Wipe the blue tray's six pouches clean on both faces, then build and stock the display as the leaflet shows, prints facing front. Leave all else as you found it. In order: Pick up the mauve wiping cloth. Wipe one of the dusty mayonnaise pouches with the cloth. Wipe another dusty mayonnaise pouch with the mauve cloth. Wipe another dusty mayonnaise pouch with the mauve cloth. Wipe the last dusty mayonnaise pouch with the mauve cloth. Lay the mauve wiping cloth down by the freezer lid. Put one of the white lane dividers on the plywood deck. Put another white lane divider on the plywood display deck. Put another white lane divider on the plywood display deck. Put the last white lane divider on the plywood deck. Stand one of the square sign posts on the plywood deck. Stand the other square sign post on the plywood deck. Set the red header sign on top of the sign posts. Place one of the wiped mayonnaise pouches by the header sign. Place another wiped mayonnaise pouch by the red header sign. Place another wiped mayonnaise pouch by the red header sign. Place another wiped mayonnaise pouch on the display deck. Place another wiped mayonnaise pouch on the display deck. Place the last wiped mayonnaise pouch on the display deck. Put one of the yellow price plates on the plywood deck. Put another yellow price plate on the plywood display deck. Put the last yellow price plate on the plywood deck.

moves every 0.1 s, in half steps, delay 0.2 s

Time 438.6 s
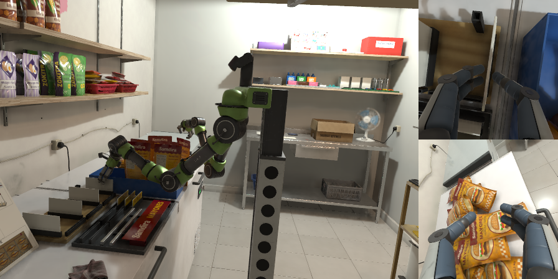C510 R465594836484563576589542483042t500470646i512529647m488529647e521632744 L372632670458591494505510599013t500516645i512485646m488485646e468615626

L546424403509446486500
L553438388511438483500
L555444382511434483500
L558452379512434482500
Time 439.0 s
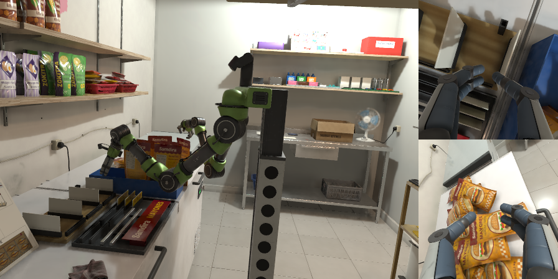C510 R465594836484563576589542483042t500470646i512529647m488529647e521632744 L379618656467593488480505598013t500516645i512485646m488485646e468616622

L559460378511434483500t500502500i500498500m500498500
L561472376511434483500
L562486375511434483500
L563506373511436483500
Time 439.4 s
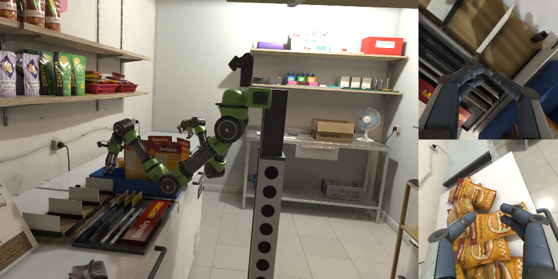C510 R465594836484563576589542483042t500470646i512529647m488529647e521632744 L389611636481597485445502584016t500517645i512484646m488484646e468618615

L562522375511438483500
L562540378510442485500
L561552382510446485500
L560560386509448486500
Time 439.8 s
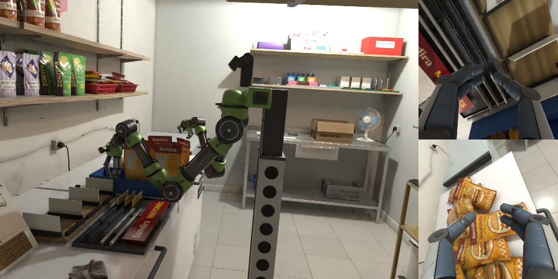C510 R465594836484563576589542483042t500470646i512529647m488529647e521632744 L400615613496599488417504556017t500518645i512483646m488483646e473623606

L559564388509450486500
L559568391507452488500
L557570394507452488500
L551574407506458489500
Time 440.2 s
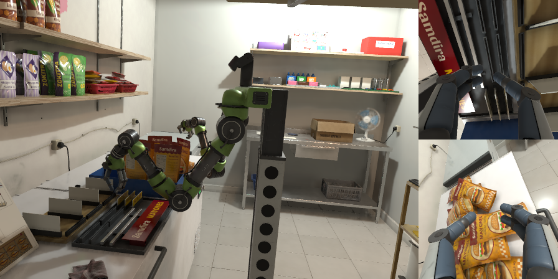C510 R465594836484563576589542483042t500470646i512529647m488529647e521632744 L409625597506600493406507533017t500518645i512483646m488483646e483629598

L540576427505468491500
L525572454502480494500
L513560477
L506540492
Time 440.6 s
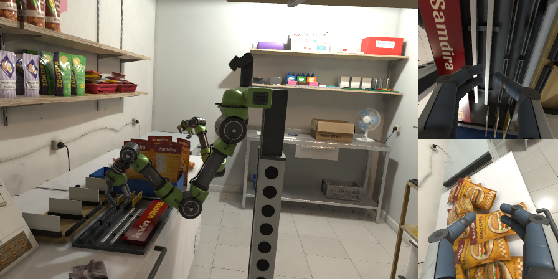C510 R465594836484563576589542483042t500470646i512529647m488529647e521632744 L416637583512599499402512514017t500518645i512483646m488483646e492634594

hold
hold
hold
hold
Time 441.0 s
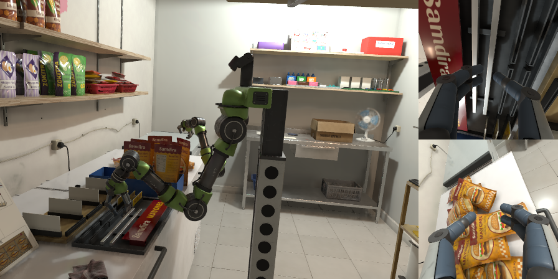C510 R465594836484563576589542483042t500470646i512529647m488529647e521632744 L416642583513599499402513512017t500518645i512483646m488483646e496635594

L501520498
L501542498
L501556498
L501554498500500503500
L501538498
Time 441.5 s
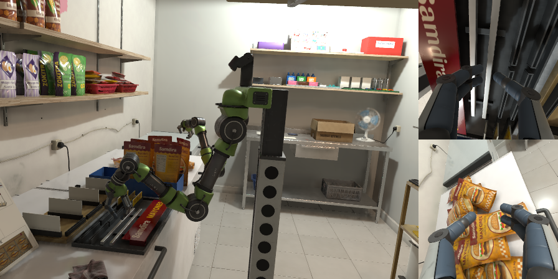C510 R465594836484563576589542483042t500470646i512529647m488529647e521632744 L416648583513599498402513512017t500518645i512483646m488483646e498636595

hold
hold
L501500498500500500500t500497500i500504500m500503500
L501500498i500505500m500504500
